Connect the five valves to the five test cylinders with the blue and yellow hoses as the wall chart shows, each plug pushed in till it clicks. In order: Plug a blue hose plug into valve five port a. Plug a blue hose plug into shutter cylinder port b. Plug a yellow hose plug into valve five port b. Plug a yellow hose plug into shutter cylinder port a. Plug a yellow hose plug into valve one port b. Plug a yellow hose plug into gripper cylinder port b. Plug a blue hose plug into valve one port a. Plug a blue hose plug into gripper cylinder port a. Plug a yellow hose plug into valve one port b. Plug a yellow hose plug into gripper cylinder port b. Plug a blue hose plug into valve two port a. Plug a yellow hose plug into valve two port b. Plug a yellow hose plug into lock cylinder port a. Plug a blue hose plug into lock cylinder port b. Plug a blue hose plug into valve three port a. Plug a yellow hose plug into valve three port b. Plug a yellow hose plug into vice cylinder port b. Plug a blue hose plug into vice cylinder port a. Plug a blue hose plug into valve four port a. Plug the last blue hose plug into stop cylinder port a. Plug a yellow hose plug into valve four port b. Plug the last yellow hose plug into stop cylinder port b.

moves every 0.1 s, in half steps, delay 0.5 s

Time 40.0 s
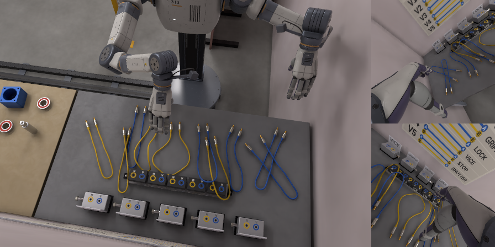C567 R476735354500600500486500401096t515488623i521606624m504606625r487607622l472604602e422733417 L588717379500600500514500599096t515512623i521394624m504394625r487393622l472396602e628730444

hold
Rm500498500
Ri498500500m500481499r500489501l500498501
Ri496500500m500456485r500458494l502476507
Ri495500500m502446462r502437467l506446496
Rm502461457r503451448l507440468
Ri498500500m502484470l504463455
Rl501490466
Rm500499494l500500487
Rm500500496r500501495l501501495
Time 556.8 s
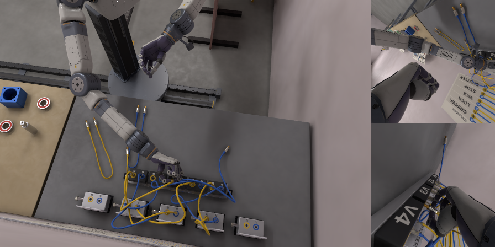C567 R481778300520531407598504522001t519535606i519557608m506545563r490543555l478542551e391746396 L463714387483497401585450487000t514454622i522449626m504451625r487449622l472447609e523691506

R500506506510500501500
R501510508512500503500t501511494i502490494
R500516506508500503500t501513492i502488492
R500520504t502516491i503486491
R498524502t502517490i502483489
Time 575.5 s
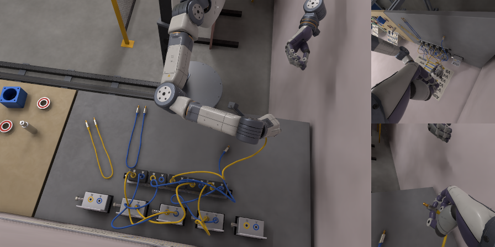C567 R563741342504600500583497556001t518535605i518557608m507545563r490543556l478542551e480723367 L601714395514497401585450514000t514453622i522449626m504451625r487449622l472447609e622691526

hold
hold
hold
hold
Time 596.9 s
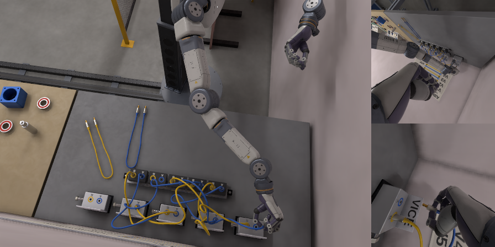C567 R559764256454544423583492445001t520534606i519557607m507545562r490543556l478542551e512737371 L600714395514497401585450514000t514453622i522449626m504451625r487449622l472447609e622691526

R500502502500500502500
R497508505499500512500
R494516509497500522500
R494516507498500518500
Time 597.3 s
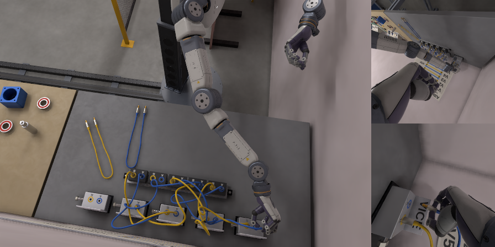C567 R559769255454544423583492445001t519534606i519557607m507545562r490543556l478542551e514738372 L600714395514497401585450514000t514453622i522449626m504451625r487449622l472447609e622691526

R499514504
R500512502
R500512500
R500512500
R502510500
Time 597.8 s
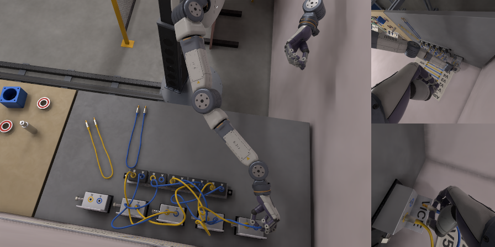C567 R558770256451539422584497445001t519534606i519557607m507545562r490543556l478542551e514739372 L600714395514497401585450514000t514453622i522449626m504451625r487449622l472447609e622691526

R500510500t501513493
R498510500
R500510500
R502510500
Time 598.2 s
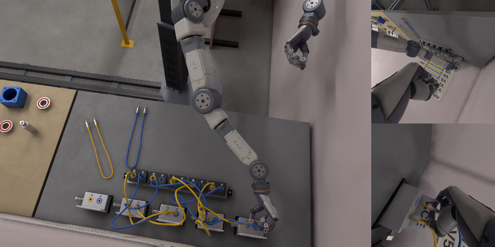C567 R558773257449537422584500445001t519534606i519557607m507545562r490543556l478542551e515739373 L600714395514497401585450514000t514453622i522449626m504451625r487449622l472447609e622691526

R500510500
R500510500
hold
hold
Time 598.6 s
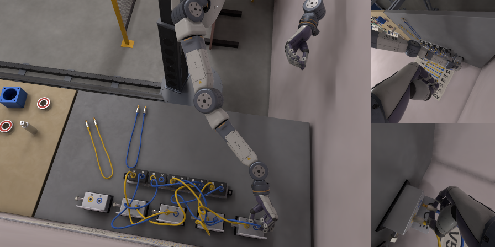C567 R558775257449537422584500445001t519534606i519557607m507545562r490543556l478542551e516740373 L600714395514497401585450514000t514453622i522449626m504451625r487449622l472447609e622691526

hold
R500506498507500496500t500516492i503484489
R500510498512500493500t501518490i504482487
R500512498510500492500t502519490
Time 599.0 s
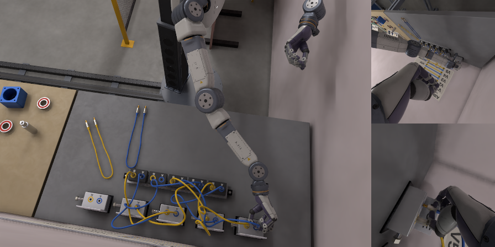C567 R558777257449537422584500445001t519534605i519557607m507545562r490543556l478542551e517740373 L600714395514497401585450514000t514453622i522449626m504451625r487449622l472447609e622691526

R499516498505500497500
R499518498
R500518500
R498522501
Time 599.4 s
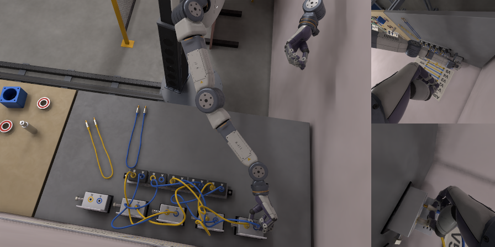C567 R558777257450539423584500445001t519535605i519557607m507545562r490543556l478542551e518739373 L600714395514497401585450514000t514453622i522449626m504451625r487449622l472447609e622691526

R496526499
R496528499
R498530500
R496530499
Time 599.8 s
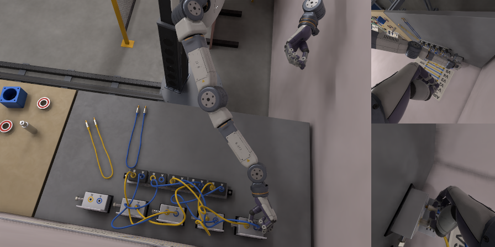C567 R558779256451544425584499445001t518535605i519557607m507545562r490543556l478542551e520738374 L600713395514497401585450514000t514453622i522449626m504451625r487449622l472447609e622691526

R496532499
Rt504518489i504482488
hold
hold
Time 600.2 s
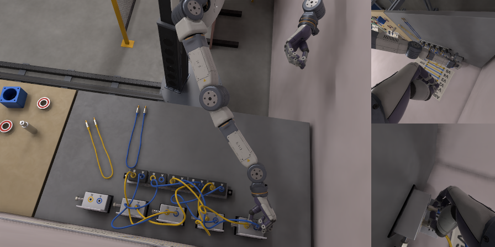C567 R558781257451544425584499445001t517535605i519557607m507545562r490543556l478542551e522738374 L600713396514496401585450514000t514453622i522449626m504451625r487449622l472447609e622691526

hold
hold
R499514498
R500504500t504513493i503485491
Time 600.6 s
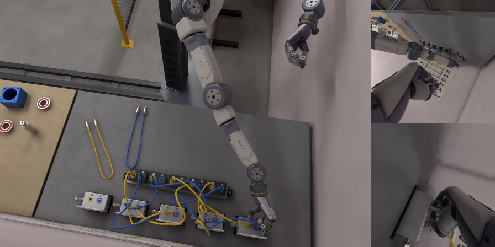C567 R558782257451544424584499445001t515535604i519557607m507545562r490543556l478542551e525736375 L600713396514496401585450514000t514453622i522449626m504451625r487449622l472447609e622691526

R500504500t501505498i501494498
Rt499499500i500501500
Rt499497500i499502500
Rt500495499i500504499
Ri500503499
